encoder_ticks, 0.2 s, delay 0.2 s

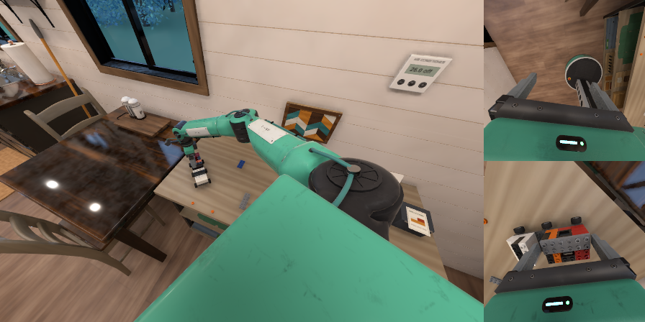R joints 72 26 -97 44 -90 67 -48, 752 -304 99, 0 1 -100, 92 -38 -1, 105. L joints 144 78 -122 129 111 -100 50, 390 374 501, 0 0 -100, 0 -100 0, 110. Torso joints 771. Base. Head -46 49. Camera 110 -55 796, 46 -48 -75, -72 -70 0
2866,2340,940,2551,1026,2815,1503,105,3683,2939,660,3518,3308,913,2615,110,771,0,0,2048,1526,2601

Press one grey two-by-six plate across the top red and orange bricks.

2883,2355,941,2579,1025,2830,1515,105,3682,2939,659,3518,3307,913,2615,110,771,0,0,2048,1526,2601
